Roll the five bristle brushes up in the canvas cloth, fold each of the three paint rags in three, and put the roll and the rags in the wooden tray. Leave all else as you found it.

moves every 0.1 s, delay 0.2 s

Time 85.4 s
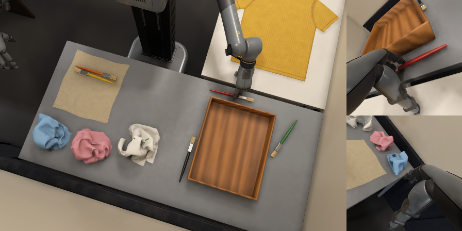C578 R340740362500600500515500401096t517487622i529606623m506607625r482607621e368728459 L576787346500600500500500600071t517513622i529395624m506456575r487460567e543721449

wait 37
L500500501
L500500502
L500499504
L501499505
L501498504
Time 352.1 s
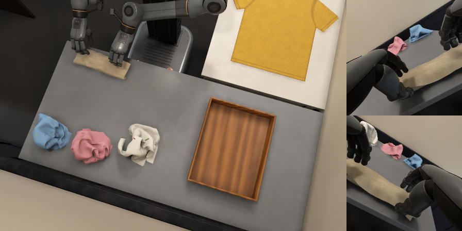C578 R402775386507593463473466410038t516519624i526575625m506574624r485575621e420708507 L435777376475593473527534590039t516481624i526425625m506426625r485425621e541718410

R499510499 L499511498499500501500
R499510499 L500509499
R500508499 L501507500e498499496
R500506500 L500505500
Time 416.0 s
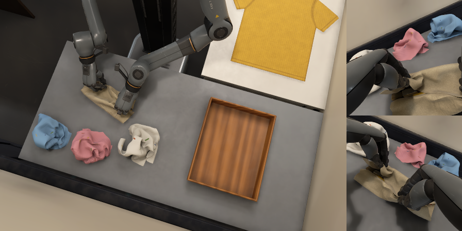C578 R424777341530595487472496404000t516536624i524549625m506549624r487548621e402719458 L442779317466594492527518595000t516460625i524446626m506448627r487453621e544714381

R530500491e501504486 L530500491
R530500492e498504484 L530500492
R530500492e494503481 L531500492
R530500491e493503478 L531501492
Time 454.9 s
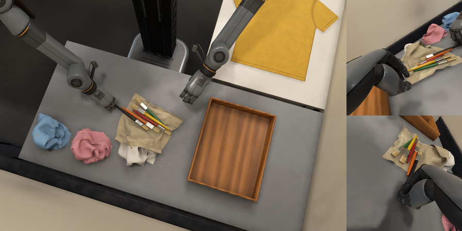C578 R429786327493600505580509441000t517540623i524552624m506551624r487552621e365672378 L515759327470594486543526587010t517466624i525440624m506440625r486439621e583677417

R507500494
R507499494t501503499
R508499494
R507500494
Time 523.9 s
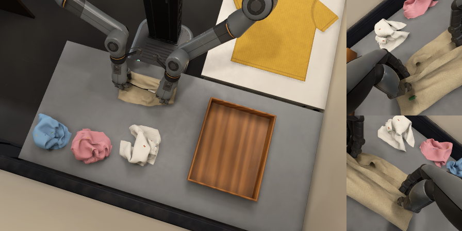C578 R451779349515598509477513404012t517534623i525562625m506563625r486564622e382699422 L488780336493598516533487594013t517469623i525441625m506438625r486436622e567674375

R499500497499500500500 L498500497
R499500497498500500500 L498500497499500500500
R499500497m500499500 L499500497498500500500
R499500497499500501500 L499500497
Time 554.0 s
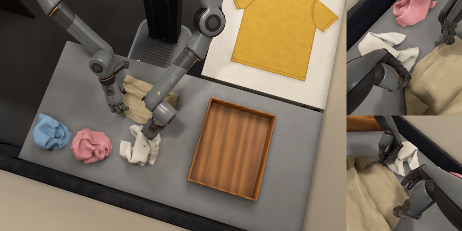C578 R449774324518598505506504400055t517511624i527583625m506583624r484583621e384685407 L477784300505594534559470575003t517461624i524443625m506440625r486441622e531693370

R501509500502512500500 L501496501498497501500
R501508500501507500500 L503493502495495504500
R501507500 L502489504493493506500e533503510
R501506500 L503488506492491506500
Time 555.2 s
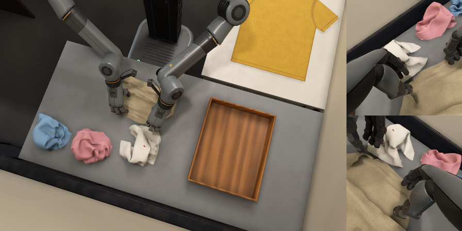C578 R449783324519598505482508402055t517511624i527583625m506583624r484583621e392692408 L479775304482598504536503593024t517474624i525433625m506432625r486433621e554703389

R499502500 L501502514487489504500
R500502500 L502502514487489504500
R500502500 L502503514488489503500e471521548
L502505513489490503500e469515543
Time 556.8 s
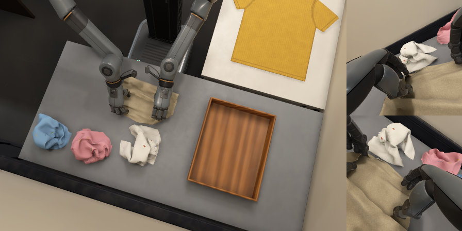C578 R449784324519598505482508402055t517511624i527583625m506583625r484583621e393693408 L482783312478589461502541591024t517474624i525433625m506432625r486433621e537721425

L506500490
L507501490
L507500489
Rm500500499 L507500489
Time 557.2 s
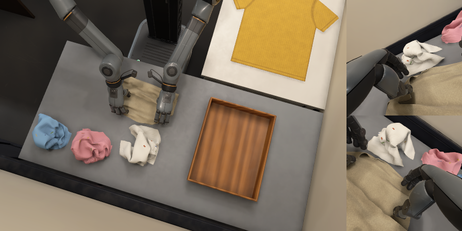C578 R449784324519598505482508402055t517511624i527583625m506582625r484583621e393693408 L485783308478589461502541591024t517474624i525433625m506432625r486433621e537721421

L507500490
L507500490
L507500489
L506500489
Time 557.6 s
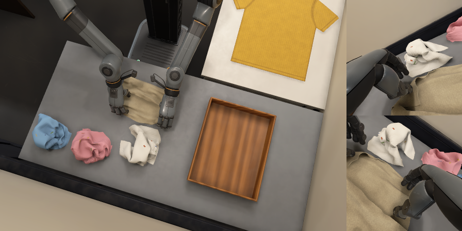C578 R449784324519598505482508402055t517511624i527583625m506582624r484583621e393693408 L488783303478589461502541591024t517474624i525433625m506432625r486433621e537721418

L506500490
L507499490
Rm500501501 L507500490
L506499490
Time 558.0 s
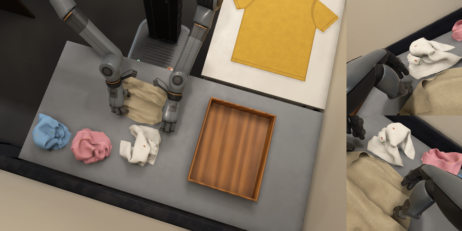C578 R449785324519598505482508402055t517511624i527583625m506582624r484583621e393693408 L491783298478589461502541591024t517474624i525433625m506432625r486433621e537720414

L506498492
L504494496
L500490501
L498488505
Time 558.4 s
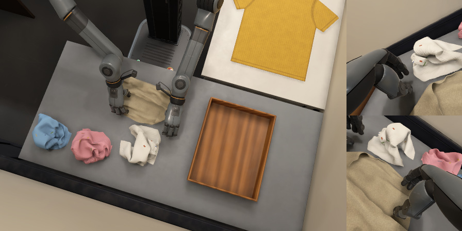C578 R449784324519598505482508402055t517511624i527583625m506583625r484583621e393693408 L494783294478589461502541591024t517474624i525433625m506432625r486433621e537719411

L497488507
L497489506
L498491504
L499495502
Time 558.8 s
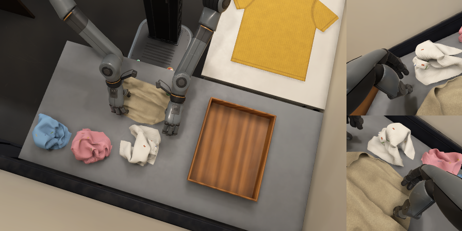C578 R449784324519598505482508402055t517511624i527583625m506583625r484583621e393693408 L494778295478589461502541591024t517474624i525433625m506432625r486433621e543718411

hold
hold
L495499503499502500500t500501500i500498500m500499500r500498500
L488499506497505499500t500507500i501493500m500494500r499493500
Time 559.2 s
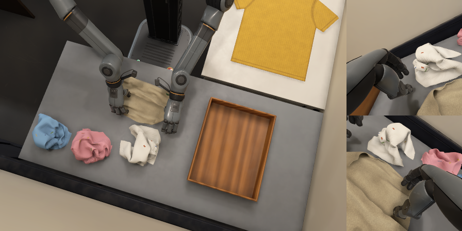C578 R449784324519598505482508402055t517511624i527583625m506583625r484583621e393693408 L493775297478589461502541591024t517474624i525433625m506432625r486433621e546717411

L481498511494509499500t500510500i501490500m500490500r499490500
L476496513492512500500
L476497514493512500500
L479504515495511499500
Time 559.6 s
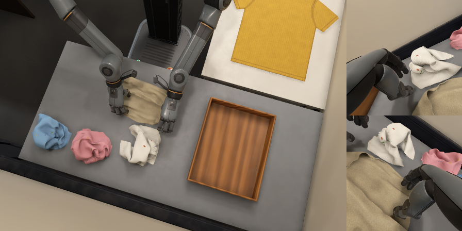C578 R449784324519598505482508402055t517511624i527583625m506583625r484583621e393693408 L488775299476587458509545589036t517479624i526427625m506427625r485427621e543719415

L484510513496507499500
R500501500 L489515509498504500500
L495517505e480498501
Rm500500499 L500514501e488498497
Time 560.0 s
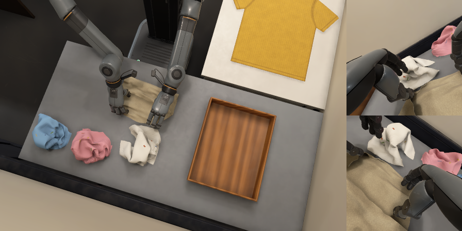C578 R449784324519598505482508402055t517511624i527583625m506583625r484583621e393693408 L480775304470584455522552582044t517483624i526423625m506422625r485423621e520722426

L504509498e496499495
L507505495e504500494
L510502493e509501493
Rm500500501 L510500493e510501494
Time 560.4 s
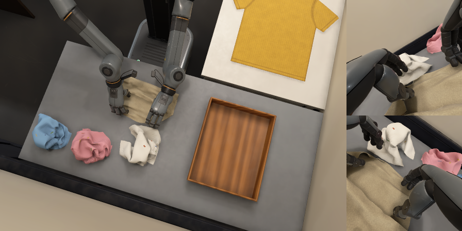C578 R449785324519598505482508402055t517511624i527583625m506583624r484583621e393693408 L478782306468584455524553582044t517484624i526423625m506422625r485423621e514722425

Rr500499500 L508500495e509500495
L506500496e507500497
Le504500498
hold
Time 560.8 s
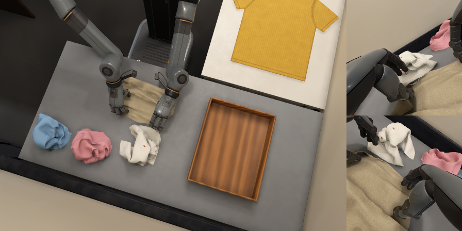C578 R449784324519598505482508402055t517511624i527583625m506583624r484583621e393693408 L482782304468584455524553582044t517484624i526423625m506422625r485423621e518722422

L500500500499500500500
hold
hold
L502500498e506500498
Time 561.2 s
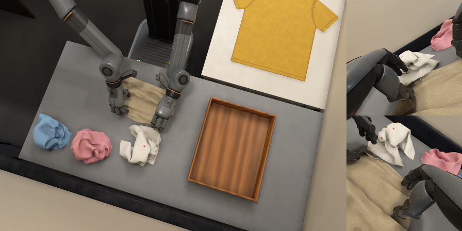C578 R449784324519598505482508402055t517511624i527583625m506582625r484582621e393693408 L483782303469584455524553581044t517484624i526423625m506422625r485423621e519722422

L505500496e509500496
L509500494e510500494
L511500492
L512500491
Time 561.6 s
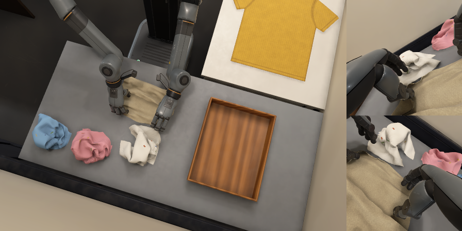C578 R449784324519598505482508402055t517511624i527583625m506583625r484582621e393693408 L484783302469583455524553581044t517484624i526423625m506422625r485423621e520722421

L512499490
L513500489
L513500489
L514500488
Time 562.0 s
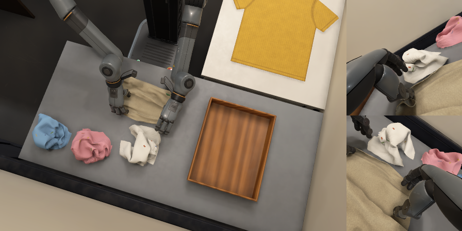C578 R449784324519598505482508402055t517511624i527583625m506583625r484582621e393693408 L488783299468583455524553581044t517484624i526423625m506422625r485423621e524721417

L513499488
L513497488
L512495490
L510491492
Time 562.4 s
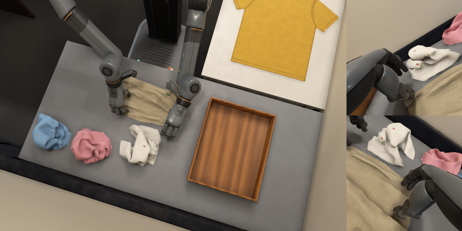C578 R449784324519598505482508402055t517511624i527583625m506583625r484582621e393693408 L494783294468583455524553581044t517484624i526423625m506422625r485423621e527720412

L507488496
L501486504
L495487511
L493491513
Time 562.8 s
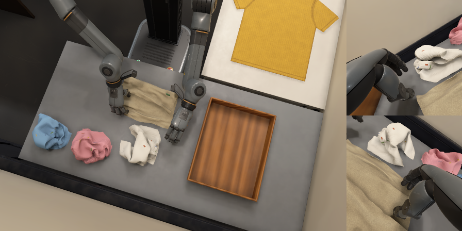C578 R449785324519598505482508402055t517511624i527583625m506582625r484582621e393693408 L499779290468583455524553581044t517484624i526423625m506422625r485423621e531719410

L494494511
L496497506
hold
hold
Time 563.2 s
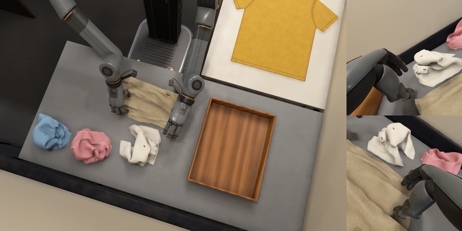C578 R449784324519598505482508402055t517511624i527583625m506583625r484582621e393693408 L497775294469583454524553581044t517484624i526423625m506422625r485423621e536720415

hold
L497500501503500499500t500497500i500503500m500503500r500503500
L494501503506500498500t500494499m500501499
L492502506509501498500t500489498i500505499m500503499
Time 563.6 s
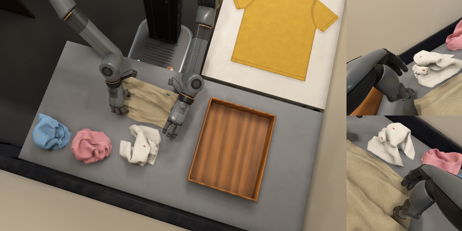C578 R449784324519598505482508402055t517511624i527583625m506582625r484582621e393693408 L497774295469584455524553581044t517483624i526423625m506422625r485423621e536720416

L490502509511501497500t500499500i500501500m500502500
Rm500501500 L491505511512501496500
L492508512514501496500i500499500
L491508512515501495500
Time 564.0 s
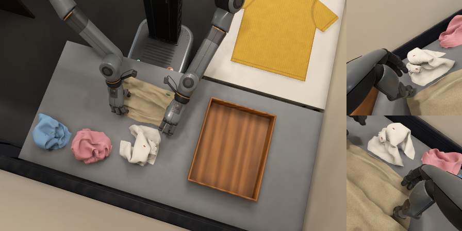C578 R449784324519598505482508402055t517511624i527583625m506582625r484582621e393693408 L492775298472590467527540587034t517477623i526427625m506426624r485425621e554712406

L492508512516501495500t500501500
L490508513516501495500
L490507513515501495500
L491507511513501495500
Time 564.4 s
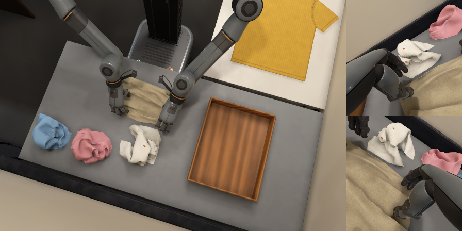C578 R449785324519598505482508402055t517511624i527583625m506583624r484582621e393693408 L488778303477597488530519594037t517480624i526426625m506426625r485425621e564694387

R500501501499500500500 L492508509512501496500
R500501501498500501500 L493509506508500497500
R500501502496500501500 L496511503504500498500
R501502502496500501500 L498511502
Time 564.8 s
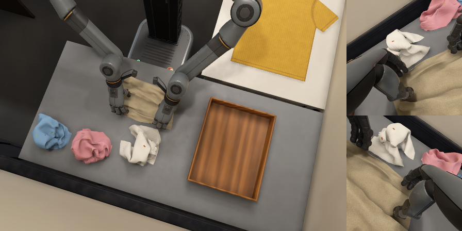C578 R449785324519598504482507402055t517511624i527583625m506583624r484582621e393694408 L485781308483598506531499595038t517480624i526426625m506426625r485425621e560683375

L500509501
R500501501499500500500 L500507500
Rm500499501 L500504499
L499502500
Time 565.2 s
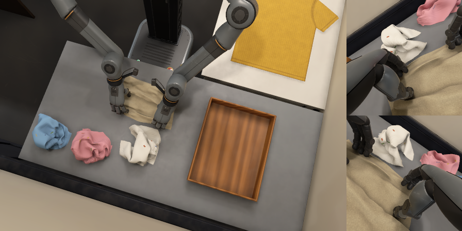C578 R449785324517598499482502402056t517511624i527583625m506583624r484582621e393695410 L484786309485598509531497595038t517480624i526426625m506426625r485425621e557685374

hold
Rm500499500 L500501501
R500501500 Lm500499500
Rt500499500i500501500m500501500r500502500 Lt500501500i500499500m500498500r500499500
R500501501t500493500i501507500m500507500r499507500 L500501501t500507500i501493500m500492500r499493500
R500501502t500490500i501510500m500513500r499511500 L501501502t500512500i501488500m500485500r499489500
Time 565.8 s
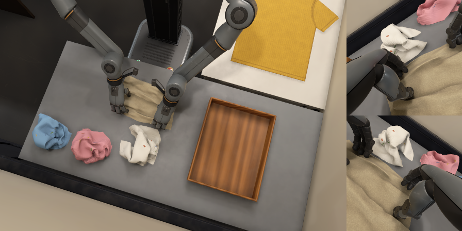C578 R449785324517598499482502402055t517511624i527583625m506583625r484582621e393695410 L484786309485598508531497595038t517480624i526426625m506426624r485426621e556686374

R500501503m500514499 L501501503t500516500i501484500m500479500r499485501
R501501503500500500500m500511499 L501501502500500501500t500514500i501487500m500478499r498483499
R501501502499500500500r500501500 L501501502m500483499r498481498
R501500502 L502502502500500500500m500489499r499484498
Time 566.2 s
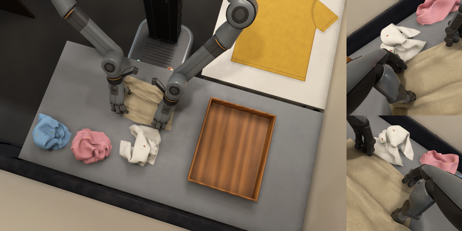C578 R449785326517599499482502402075t517502624i528592625m506595624r483593621e392696411 L485786310485598508531497595067t517494624i527412625m506410624r484414621e557686375

R501500503t500499500m500497501 L502501502499500500500m500495500r499492499
Rm500495501 L502501503t500498500i500502500m500499501r501506501
R500500501t500502500i500499500m500499501r500497500 L502500503t500491500i500506500m500506501r501513502
Rt500499500i500501500m500498500r500500499 L502500502t501482500i499510500m500510501
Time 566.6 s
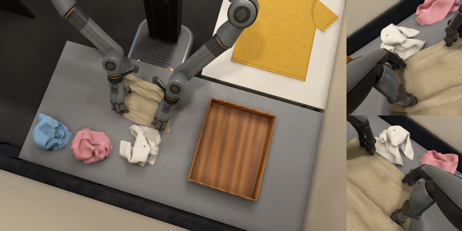C578 R450785327517598498482501402078t517501624i528593625m506597624r483593621e391696412 L485787311484598507532499595081t517499624i528407625m506397623r482397619e558687376

Rt500499500i500501500m500497500r500501500 L501501503t501479500i499512501m500512501r501507501
Rt500499500r500501500 L500501504500500500500t500506499i500497500r500502500
L501501504t499516500i501490500m500502500r500498500
Rm500498500 L501501503r500496500
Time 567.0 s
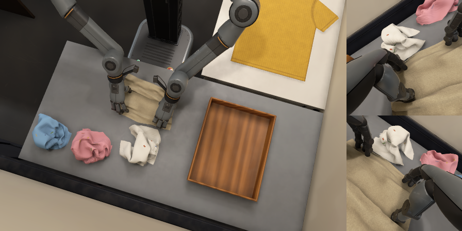C578 R450785327517598498482501402077t517500624i528593625m506594625r483593621e391696412 L486786312484599506531499595053t518481624i527418625m506407625r484409621e559687377

L501501502r500497500
Lr500499500
hold
hold
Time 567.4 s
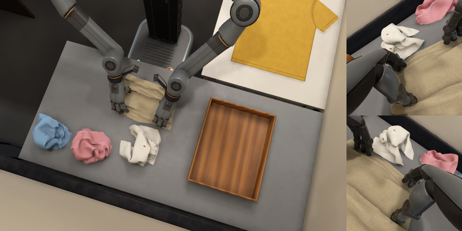C578 R450785327517598498482501402076t517500624i528593625m506592625r483593621e391696412 L486786313484599506531499595076t516499624i528407625m506407624r483407621e560687378

Rm500501500
Rt500504500i500497500m500496500r500496500 L500501500
R500500499501500500500t500509500i499491500m500490500r501491500 L500501499501500500500
R500499497502500499500t500511500i499489500m500489500r501489500 L499501498502500500500
R500499496t500504500i500499500m500499500r500495500 L499501497
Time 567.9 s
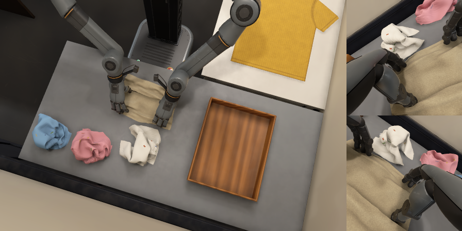C578 R450785327517598498482501402075t517501624i528593625m506592625r483592621e391696412 L486786313484599506531499595076t516500624i528407625m506407624r483407621e560687378

R499500496501500500500t500499500i500500499m500499500 L499501497
R499501497t500503500i500497500m500498500r500498500 L499501497501500500500
R500500497501500500500t501508500i500494500r500495500 L498501497m500499501
R500500496t500499500i500499500m500499500r500499500 L498501497502500500500
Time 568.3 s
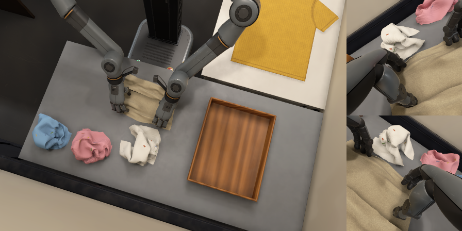C578 R449785325518598500482503402060t517509624i527586625m506585625r484583621e392695411 L486786313484598507531498595076t516500624i528407625m506408624r483407621e560686377

Rt500500499i500499500m500499500r500499500 L498501497
R499500497t500499500r500501500 L498502497
Rt500502500 L499502498
R500502499498500500500i500499500 L499503499499500500500m500496500
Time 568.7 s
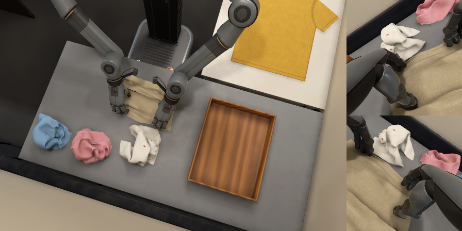C578 R449785324518598501482504402054t517512624i527582625m506582625r484581621e393695410 L485786312484598509531497595076t516500624i528407625m506408625r483407621e558686375

R500503500497500501500 L499504500497500501500
R500503501496500501500 L500504501497500501500m500495500
L501504500498500501500
R500502501499500500500
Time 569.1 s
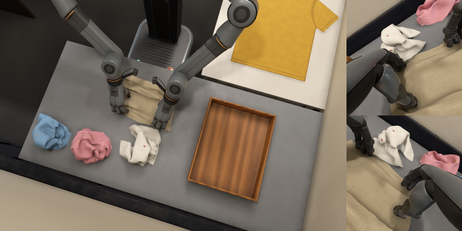C578 R449785324517598498482501402052t517512624i527581625m506581624r484581621e393696411 L485786311484598506531499595076t516500624i528407625m506408625r483407621e558688377

R500502500 L500503500500500500500
hold
hold
Rt500504500i500496500m500496500r500496500
